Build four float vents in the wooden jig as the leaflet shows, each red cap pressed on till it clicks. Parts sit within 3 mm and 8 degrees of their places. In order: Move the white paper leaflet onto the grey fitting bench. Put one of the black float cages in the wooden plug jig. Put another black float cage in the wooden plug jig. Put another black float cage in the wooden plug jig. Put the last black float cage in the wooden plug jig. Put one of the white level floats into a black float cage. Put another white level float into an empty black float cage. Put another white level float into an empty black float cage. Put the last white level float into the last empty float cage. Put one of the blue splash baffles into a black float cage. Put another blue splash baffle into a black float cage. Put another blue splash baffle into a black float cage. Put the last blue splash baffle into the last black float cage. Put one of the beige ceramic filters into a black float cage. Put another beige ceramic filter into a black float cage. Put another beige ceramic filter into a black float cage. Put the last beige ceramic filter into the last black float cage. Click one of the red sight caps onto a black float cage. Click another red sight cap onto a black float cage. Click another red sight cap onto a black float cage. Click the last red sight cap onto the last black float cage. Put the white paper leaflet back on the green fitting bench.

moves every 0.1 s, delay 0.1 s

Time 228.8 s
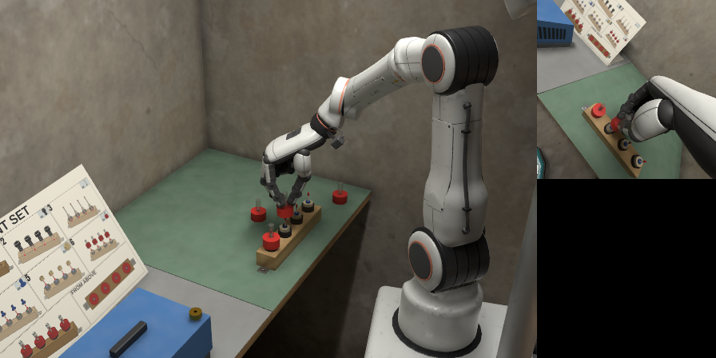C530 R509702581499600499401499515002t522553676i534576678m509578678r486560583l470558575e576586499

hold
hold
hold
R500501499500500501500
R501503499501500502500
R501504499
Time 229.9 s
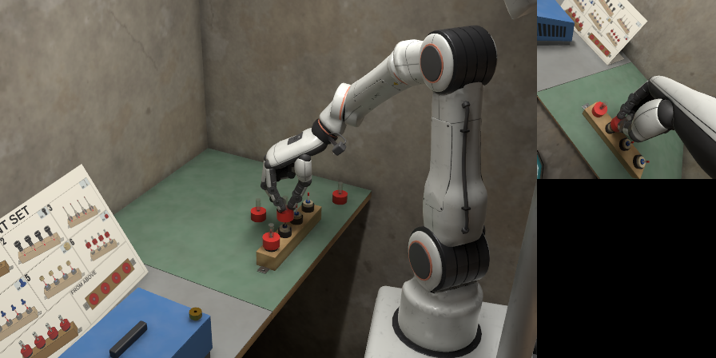C530 R509706581498600500401498515002t522553676i534576678m509578678r486560583l470558575e576587500

R500505500
R500505499
R500505499
R501505499
R501505499
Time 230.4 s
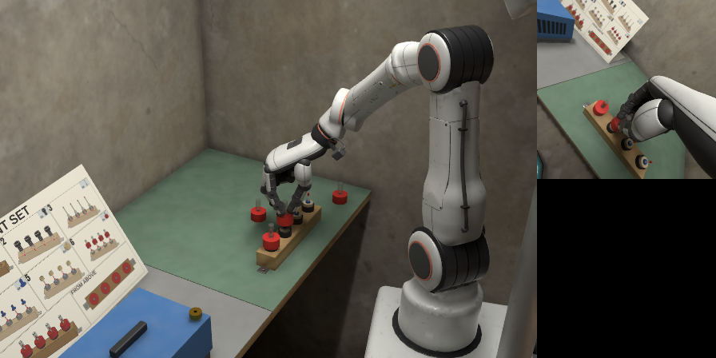C530 R509708581498600500401498515002t522553676i534576678m509578678r486560583l470558575e575587502

R500505500
R500505500
R500505500t500505499m500496498
R500505499
R500505499
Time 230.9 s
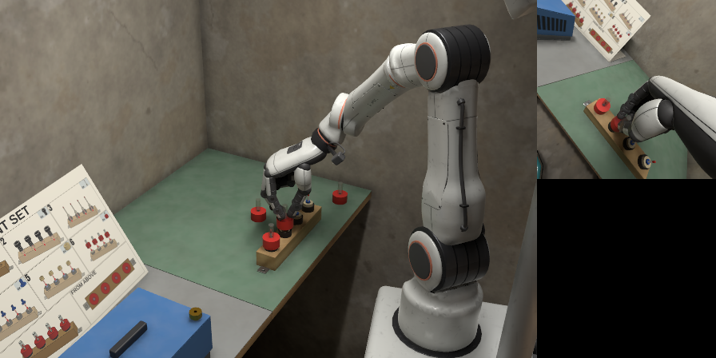C530 R509712581498600500401498515002t521553676i534575678m509577678r486560583l470558575e575587504

R500505500t500504499i500498500m500497499
R500505500i500499500m500498499r500499501l500500501
R500504500
R500504500r500499502l500500502
R500504499
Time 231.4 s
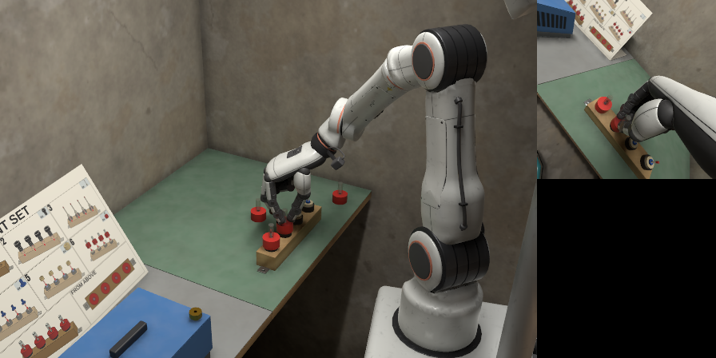C530 R509714581497600499401498515003t521553677i534576678m509578678r486559584l469558576e574588506

R501502499
hold
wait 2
R500501500t500506498i499497499
R500504500i499496499m500497499r499501498l501500498
R500506500t501507498r499501497l501501497
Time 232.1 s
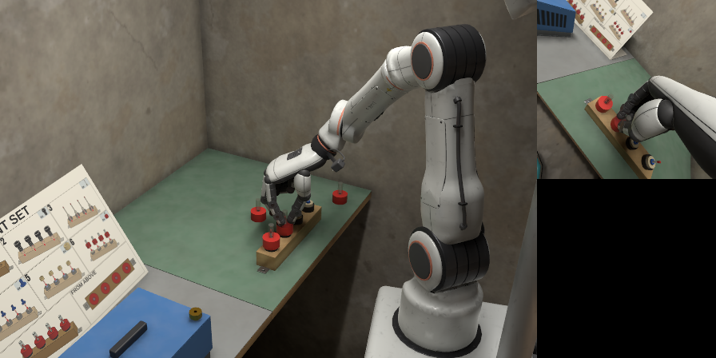C530 R509715581497600500401497515002t521553676i534575678m509578678r486559585l469558577e574588506

R500509499t501508497i499496498m500496498r500501496
R500512499t501510497r500501497l500501497
R500513499i498496498r500501497
R500514499r500501498
hold
hold
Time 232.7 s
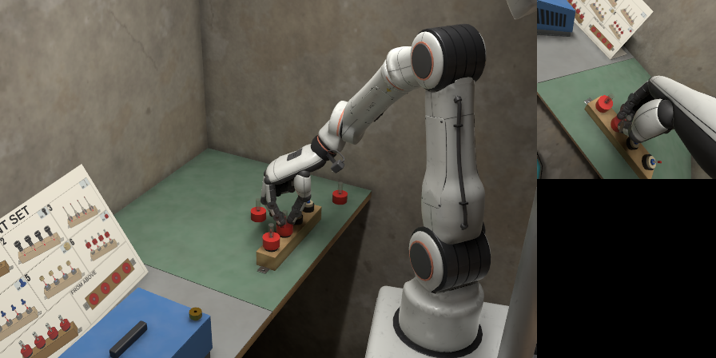C530 R509716581498600500401498515002t521553676i534575678m509577677r486560580l469559572e573588507

R500503500
R500505500t501508498i499496499
R500503500t500502500i500499500m500499500
R501500499t500499500i500501500m500501500
R501499499t500498500
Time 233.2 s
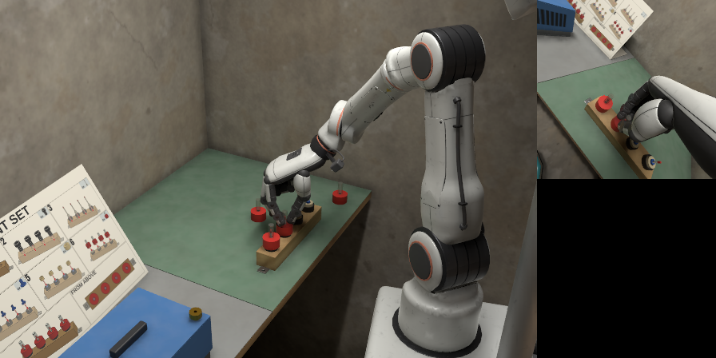C530 R509715581498600500401498515003t521553676i534576678m509578678r486561580l469559572e574588506

Rt500497500i500502500m500502500
Rt500497500i500503500m500502500
Rt500494500i500508500m500507500r500499502l500499502
Ri500509500m500507500r500496504l501497504
Rt500498500r500498508l501497507
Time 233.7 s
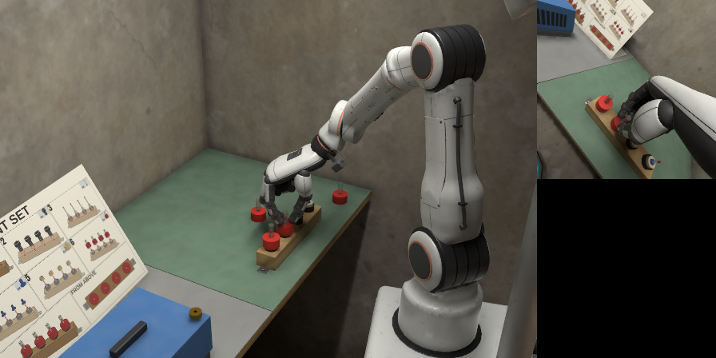C530 R509715581498600500401498515017t521546676i534583678m509585678r486559582l469558574e574588506

R500498500r500499506l501499505
R500491500r500500504l501500503
R500482500r500500503l501500502
R500476500r500500503l500500502
R498475503500501500500r500500503l500500502
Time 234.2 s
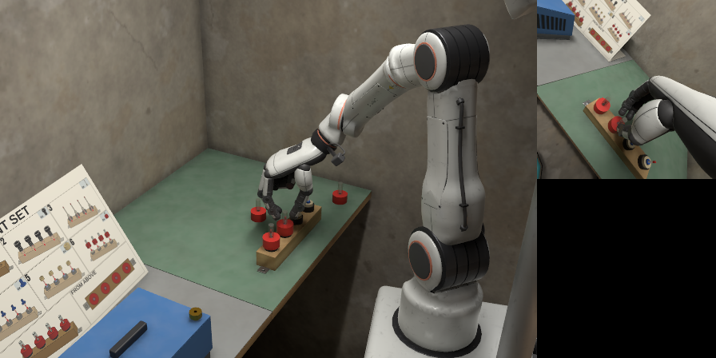C530 R509710581497600500401497515019t521546676i534587678m509587678r486558589l470556580e575587504

R492481515500504500500r500500503l500500502
R486489527500507500500r500500503l501500502
R482497535499510500500l501500502
R479501540500512500500l501500502
R479506541501513500500
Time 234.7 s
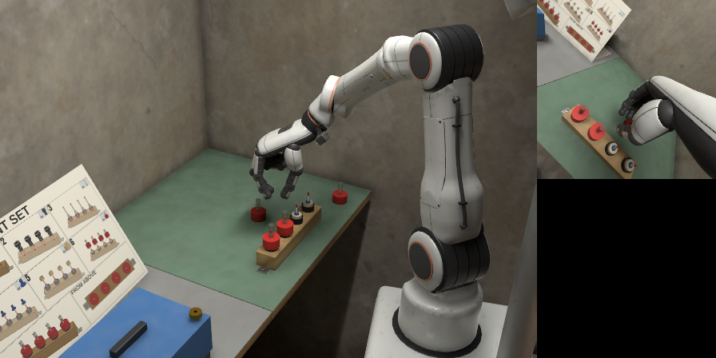C530 R503704594498600499404498527019t521546676i534587678m509587678r486558593l470556583e573588507

R480510540501514500500
R481515536501512501500
R484519530502510501500
R490520520502507501500
R496517508502504501500
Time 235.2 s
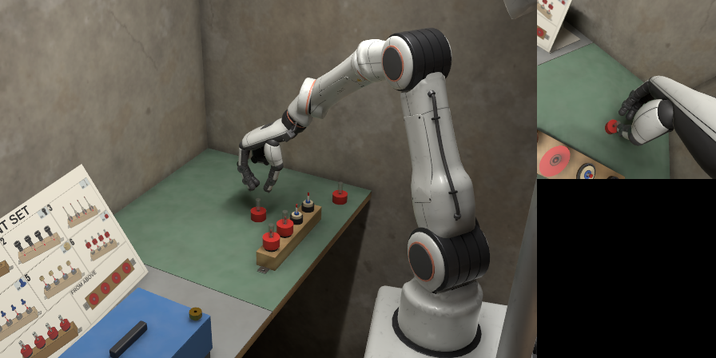C530 R493713614498600499412499547019t521547676i534587678m509587678r486558593l470556584e564595524

R499509501
R500503499
hold
hold
hold
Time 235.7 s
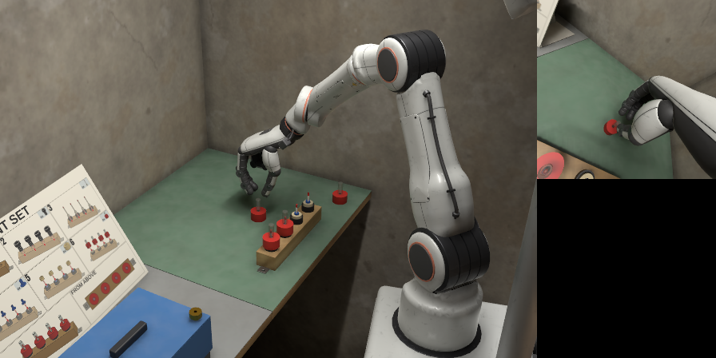C530 R492715615498600500413498549019t521547676i534587678m509587678r486558593l470556584e563596525

hold
hold
R501505499
R501510499
R501515498
R500516499
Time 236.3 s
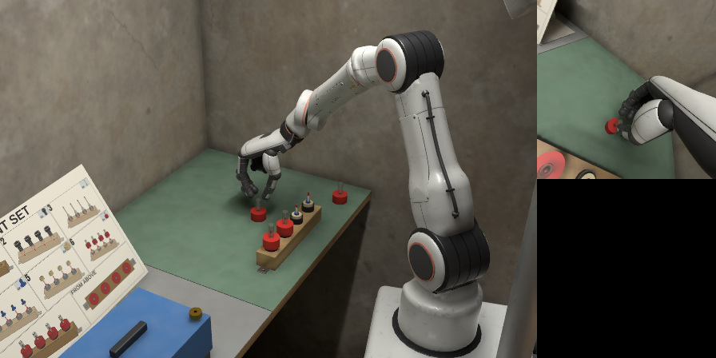C530 R492719615498600500413498549019t521547676i534587678m509587678r486558593l470556584e562597527

R500517499
R501516499t500502500i500497500m500497500
R501512499t500504500i500495500m500495500
R501508499i500495500
Rt500504500i500494500m500495500
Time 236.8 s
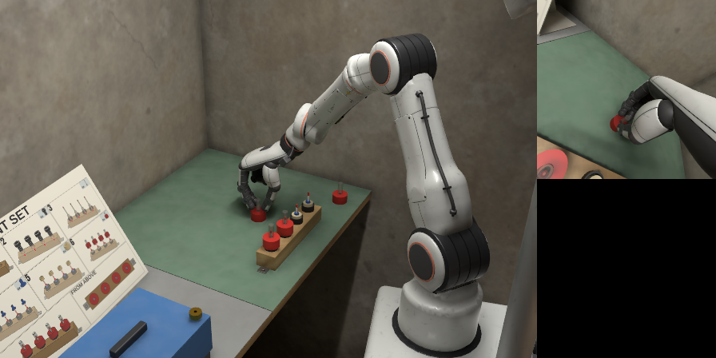C530 R492727615498600500413498549012t521550676i534583678m509582678r486558593l470556584e561599530

R500500499t500503500i500494500m500495500
Rt500503500i500494500m500495500
Rt500501500i500494499m500495500
Ri499498499m500499500
Rt501505499i499498499m499499499r500500498l500500499
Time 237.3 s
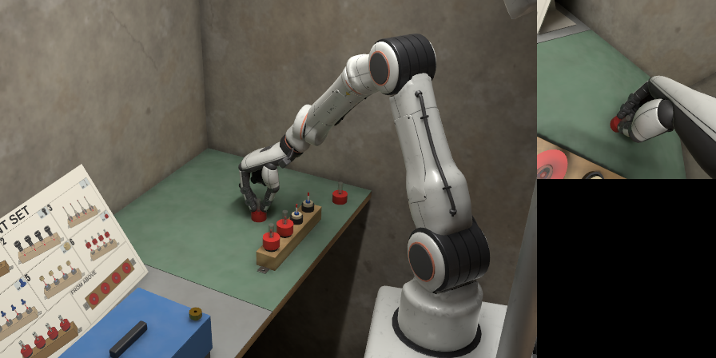C530 R492727615498600500413498549004t521551677i534576678m509577678r486558593l470556584e561599530

Rt501507498r500500496l500500496
Rt501507498i499497499m500498499
R501497499i499496499r499500496l501501496
R501489499m500497499r499500496l501501497
R502479498r500500496l501501497
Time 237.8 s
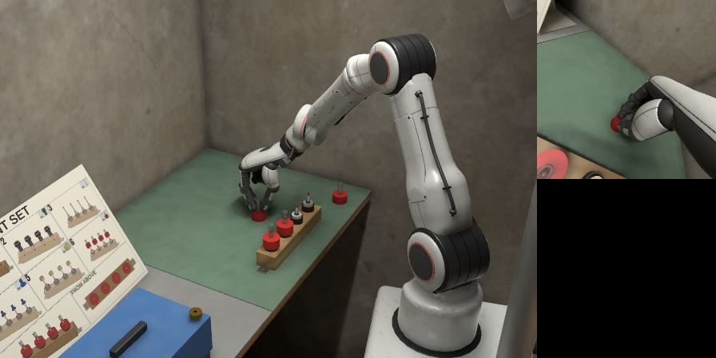C530 R492727615498600500413498549003t521553676i534577678m509577678r486558589l470556580e561599530

R505466496r500501496l500501497
R509458492
R517456486m500498499r500501497l500501498
R524461481
R531468476r500502498
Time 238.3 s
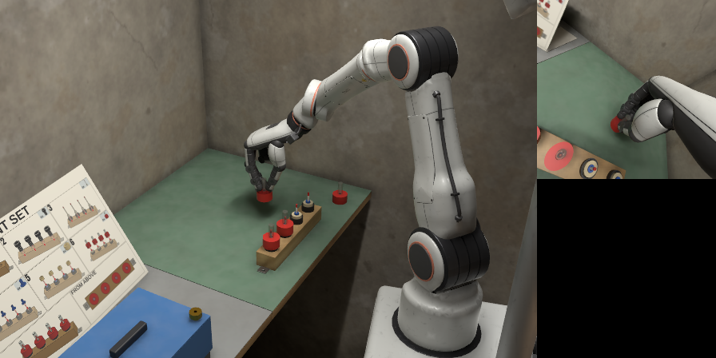C530 R498708611497600501413497549003t521553676i534577679m509577678r486558584l469558576e567593519

R535476473
R537486471
R534495473
R523505481
R512512490
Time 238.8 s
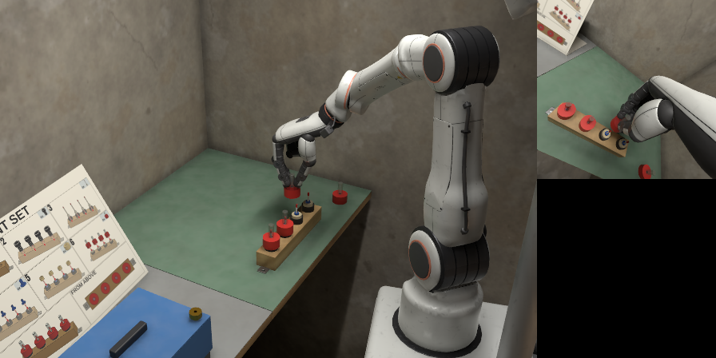C530 R516699596496600502413496549003t521553676i534577679m509577678r486560582l469558575e578586498

R505510496
R502504499
hold
hold
hold
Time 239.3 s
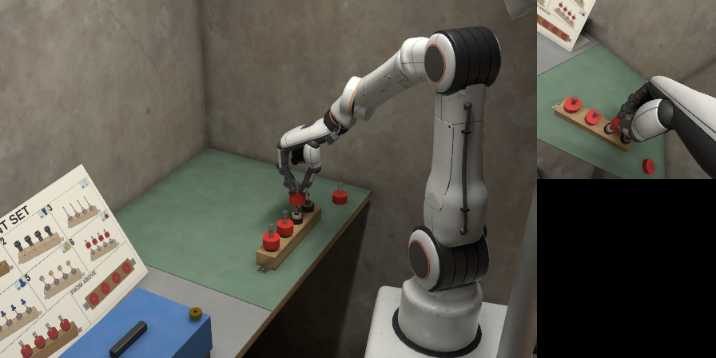C530 R517702595497600500413498549003t521553676i534577679m509577678r486560582l469558575e577586499

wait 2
R501501499499500501500
R501502500499500502500
R501504500499500503500
R500505499
R500505499
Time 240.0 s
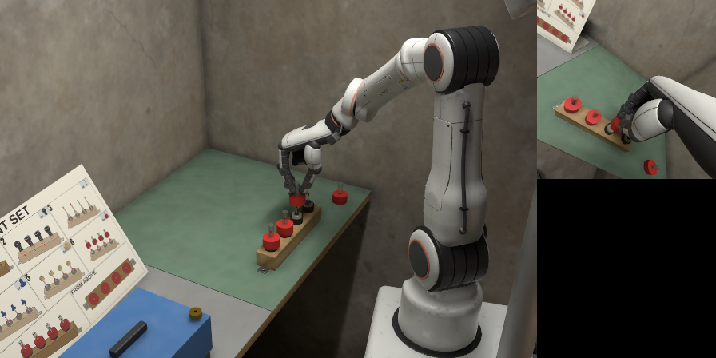C530 R517704595494600499413496549003t521553676i534577679m509577678r486560582l469558575e577587500

R500505500
R500505500
R500505499
R500504499
R500504499
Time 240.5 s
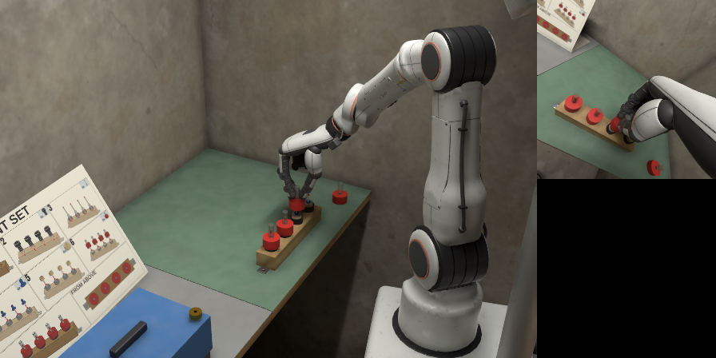C530 R517706595494600499413496549003t521553676i534577679m509577678r486560582l469558575e577587502

R500505500
R500505500
R500505499
R500505499
R500505499
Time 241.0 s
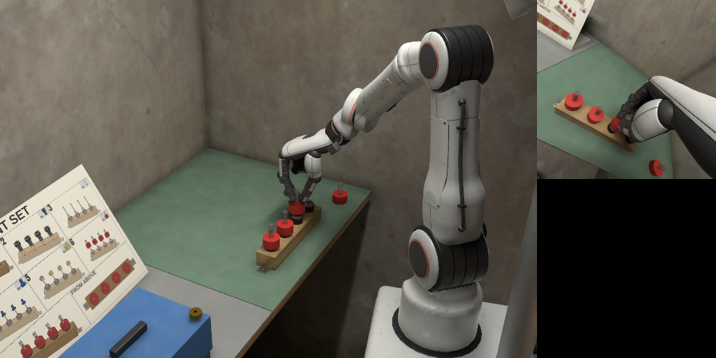C530 R517709595494600499413496549003t521553676i534577679m509577678r486560582l469558575e576587503

R500505500
R500505500
R500505500
R500505500501500500500
R500505500
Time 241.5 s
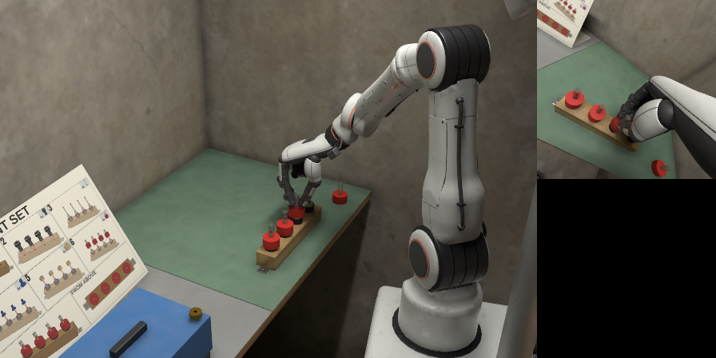C530 R517712596494600499413496549003t521553676i534577679m509577678r486560582l469558575e576588506

R500505500
R500505500
R500503499
R500501499
hold
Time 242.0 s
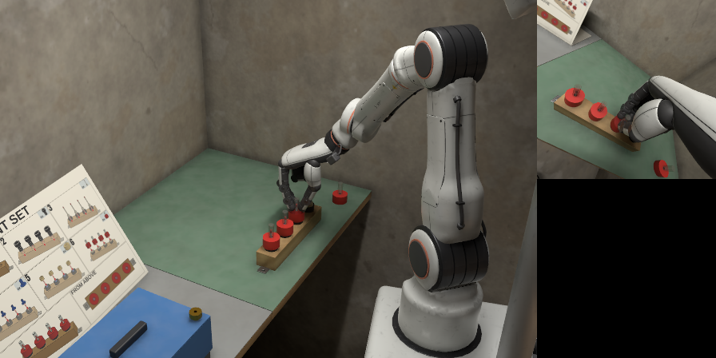C530 R517715596494600499413495549003t521553676i534577679m509577678r486560582l469558575e575588507

hold
R501501500t501508498i499494498m500496498l500500499
R501504500t501509497r499501498l500501498
R500506500t501510497
R500509499r499501498l500501498
R500512499
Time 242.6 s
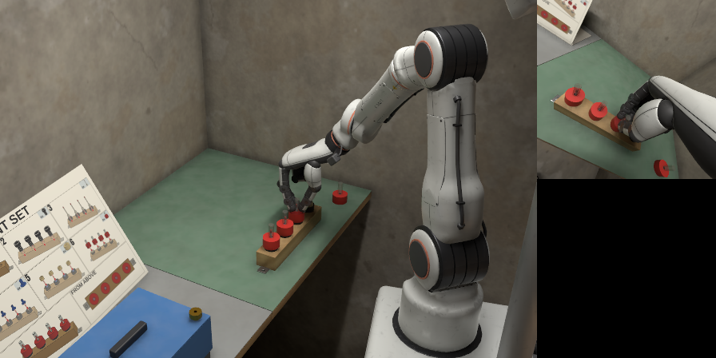C530 R517715596494600499413495549002t521553676i534576678m509576677r485561581l469559573e575588508

R500514500
hold
R499514499
hold
hold
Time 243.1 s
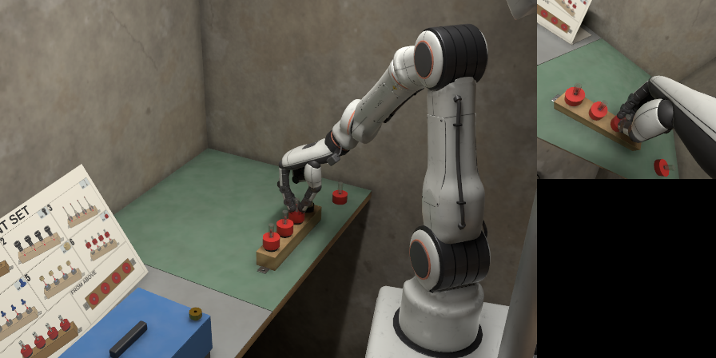C530 R517716596495600499413496549002t522554676i534576679m509576677r485561580l468560573e575588508

R499504500500500500500
R500506500t500507499i499495499r500500499
R500503499t500502500i500498500m500499500
R500500499t500500499i500501500m500501500r500500501
Rt500498500i500502500m500502500r500500501
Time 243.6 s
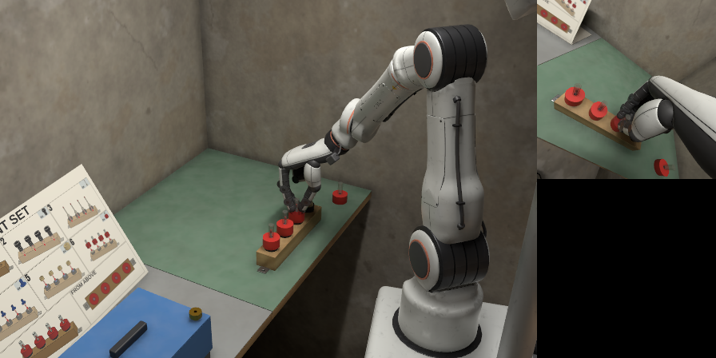C530 R517715596495600499413496549002t521554676i535577679m509576678r485561580l468559572e575588508

Rt500498499i499502499
R500500499500500501500t500498500i500503500m500503500
Rt500494500i500508500m500508500r500499502l500499502
Rt500492501i500509500m500509500
Rt500492501m500506501r500497509l501497507
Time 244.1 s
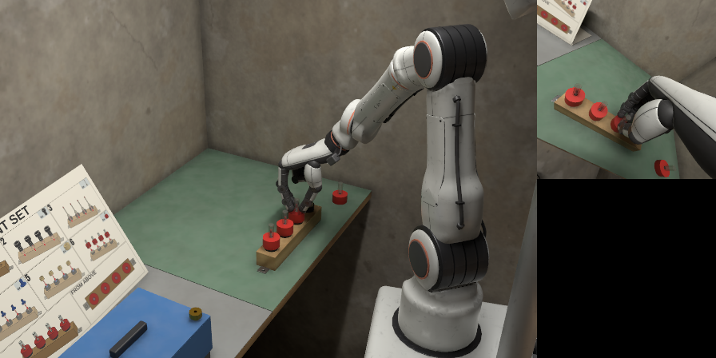C530 R517716596494600499413496549010t521550676i534581679m509581677r486560581l468559573e575588508

R501498500t500498501i499502500r500499506l502496506
R501490500t500502500r500499505l501498507
R500480500r500500503l501499505
R501475501r500500503l501501504
R504475504500501500500r500500503l501500503
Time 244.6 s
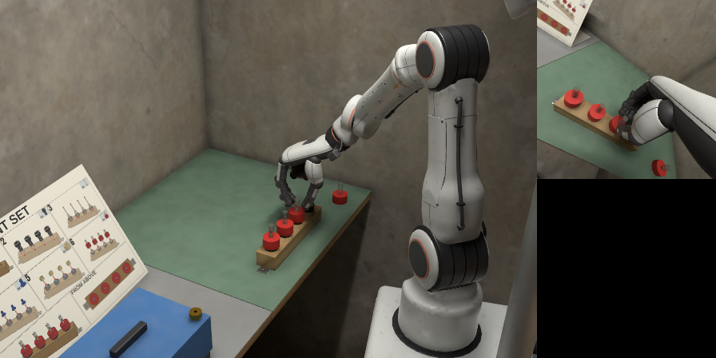C530 R517710596494600499413495549020t521546677i533587679m509587678r486558590l469555583e576587504

R513481515500502499500r500500503
R521489526500504499500r500499502
R527497534500505499500r500499502
R529501537500506499500
R530503537500507499500
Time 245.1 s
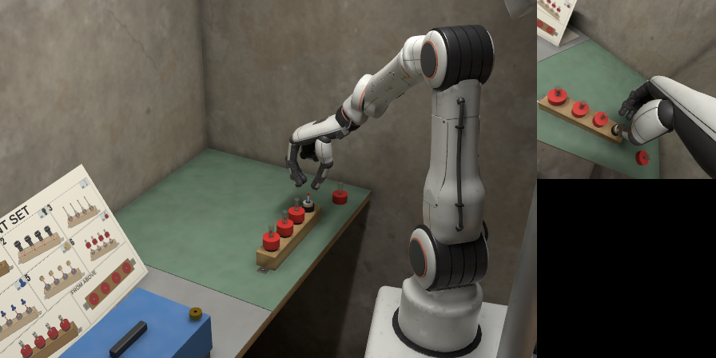C530 R527703608495600500416496554020t521546676i533587679m509587678r486557594l470555585e577588509

R530504538501507498500
R530506538502507498500
R529508536502507498500
R527513534501507499500
R523517530501505499500
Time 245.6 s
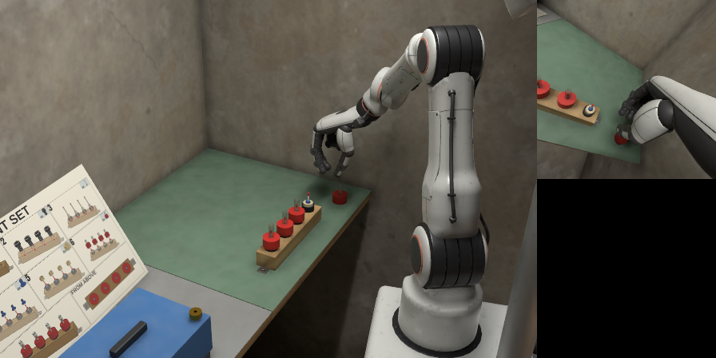C530 R542706627497600500423498564020t521546676i533587679m509587678r486557594l470555585e579592520

R515519519501503499500
R507516508502502499500
R501509501
R500503499
hold
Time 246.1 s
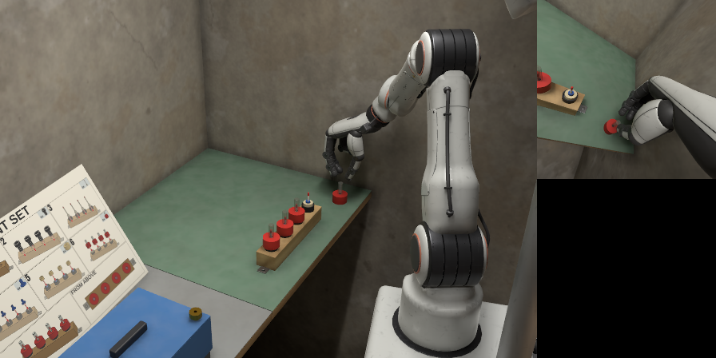C530 R549715636498600501427498568020t521546676i533587679m509587678r486557594l470555585e580596529

hold
R499499499
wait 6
R500499498
hold
hold
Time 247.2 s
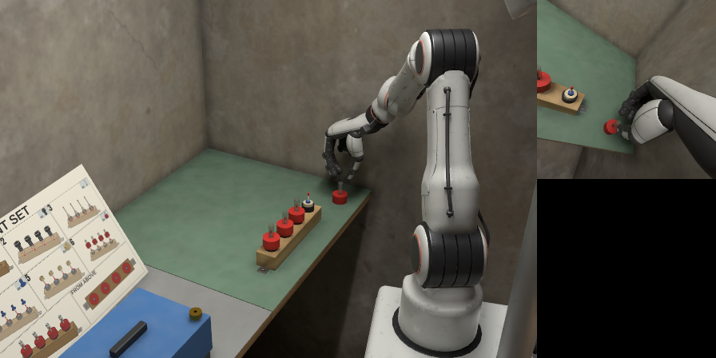C530 R549715636498600501427498568020t521546676i533587679m509587678r486557594l470555585e580596529

hold
R500505499
R500510499
R500515498
R499516498
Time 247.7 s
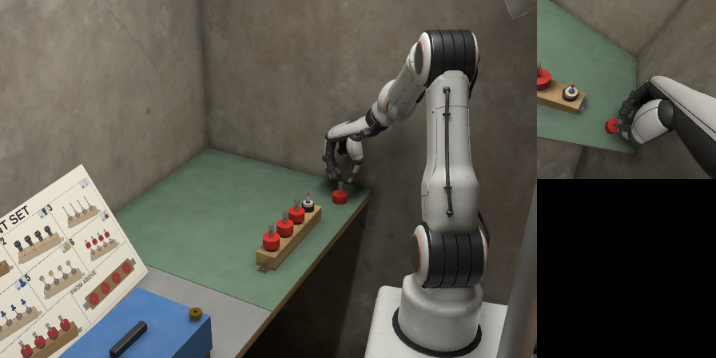C530 R549718636498600501427498568020t521546676i533587679m509587678r486557594l470555585e580596530

R499517499
R500516500t500502500i500496499m500496499
R500512499t500505500i500494499m500494499
R500507499i500494500m500494500
R500503499t500504500i500496500m500495500
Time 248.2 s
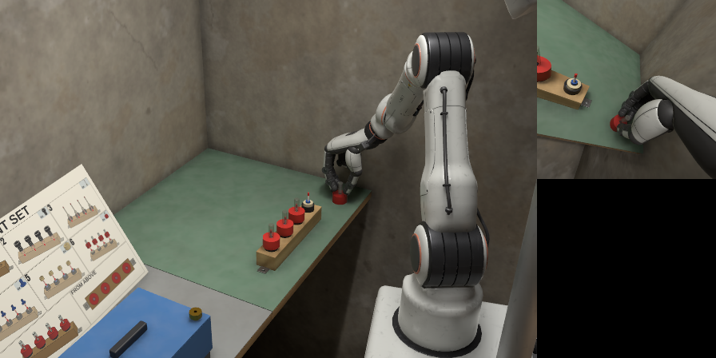C530 R549726636498600501427498568012t521549677i533582678m509582678r486557594l470555585e580599535

Rt500504500i500496500m500495500
Rt500504500i500495500m500495500
Rt500501500i500495500m500495500
Rt500501500i500499500m500499500
Rt500506498i500499499m500498498r500500498l500500498
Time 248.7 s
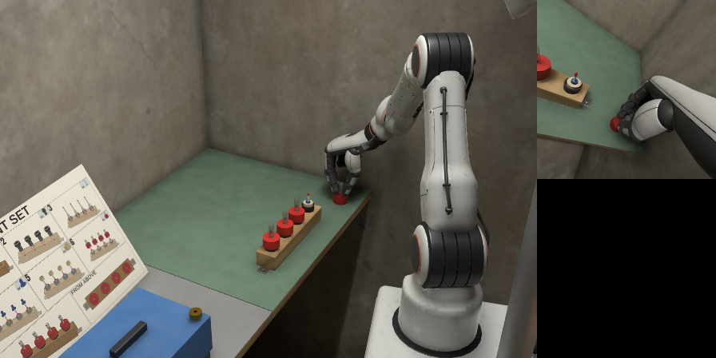C530 R549727636498600501427498568004t521551677i534577679m509576679r486557594l470555585e580599535

Rt501508498r500500496l501500496
Rt501508498i499497499m499497499r500500496
R500497499m499496499r500500496l501501496
R500488498r500500496l501501496
R499477497r500500496
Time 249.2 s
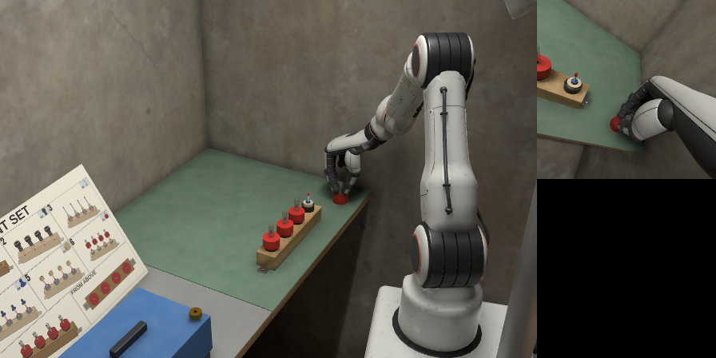C530 R549726636498600501427498568003t522553677i534578678m509577678r486557589l470556580e580599535

R495464494t500506498r500501496l500501497
R490456488
R483456480
R476461473r499502498l500501498
R470470468
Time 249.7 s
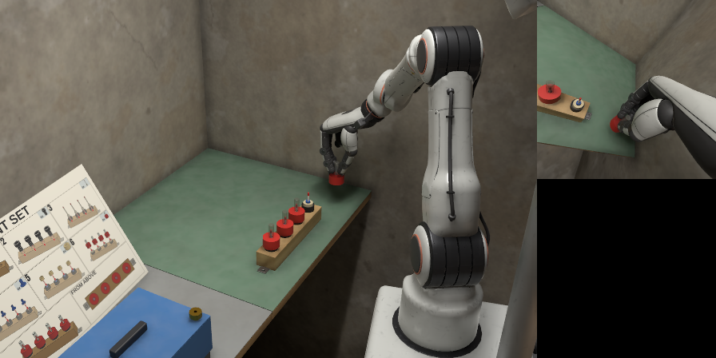C530 R544706630498600502427497568003t521553677i534577678m509576678r486558584l470557576e579593522

R467478464
R466487462
R469495464
R478505475
R488511486
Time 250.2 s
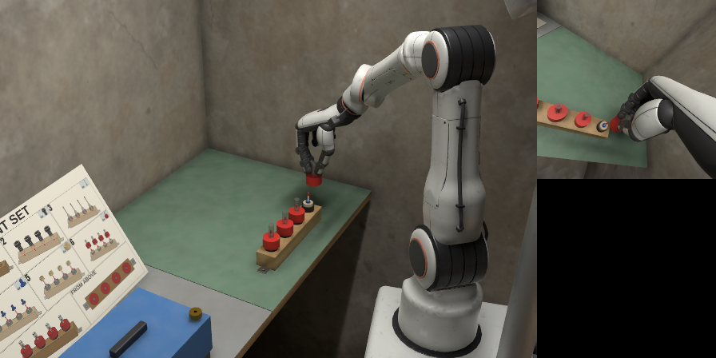C530 R527699612499600502427498568003t521553677i534577678m509576678r485559583l469558575e577587503

R495509495
hold
hold
hold
hold
hold
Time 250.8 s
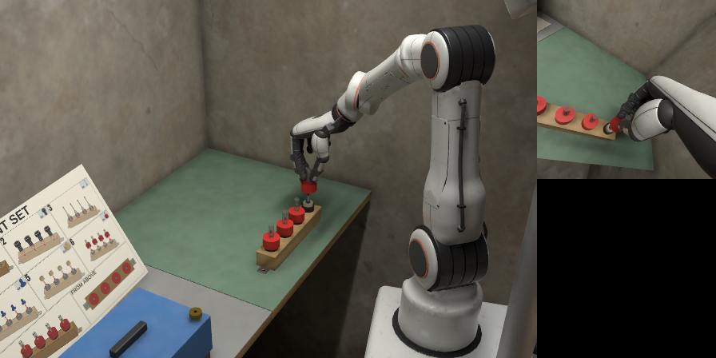C530 R525702610498600502427498568003t521553677i534577678m509576678r485559583l469558575e577587503

hold
R500501499501500501500
R500503498502500502500
R501504498502500502500
R501504499
R500505499
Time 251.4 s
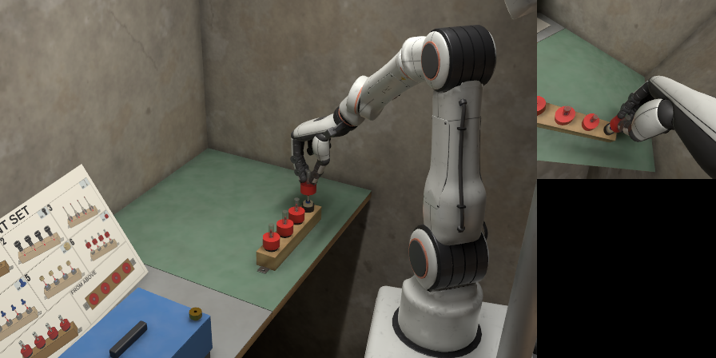C530 R525703610496600504427495568003t521553677i534577678m509576678r485559583l469558575e577587503

R500505499
R500505499
R500505500
R500505500
R500505499
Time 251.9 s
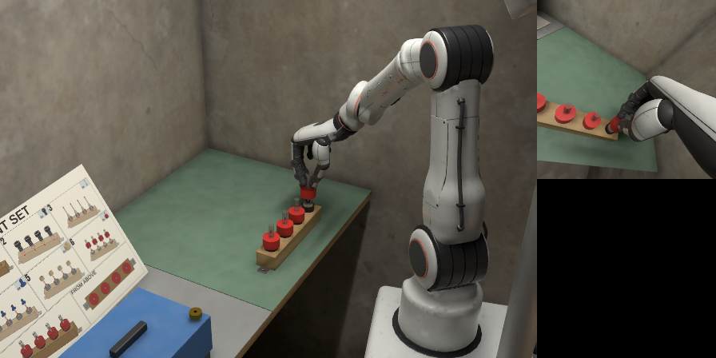C530 R525706610496600504427495568003t521553677i534577678m509576678r485559583l469558575e577587505

R501505499501500500500
R500504500
R500504499
R500505499
R500505499
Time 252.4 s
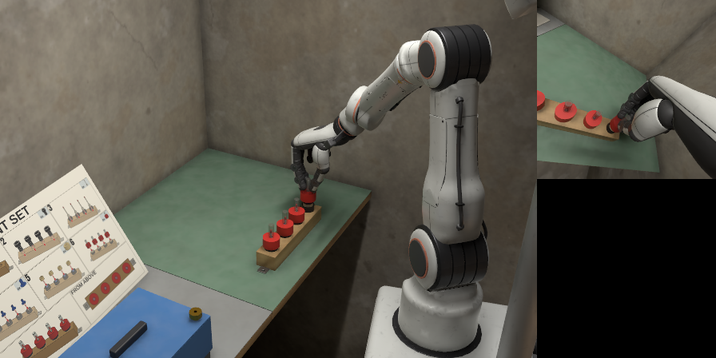C530 R525709610496600504427494568003t521553677i534577678m509576678r485559583l469558575e576588506

R500505500
R500505500
R501505500
R501505500
R500505500
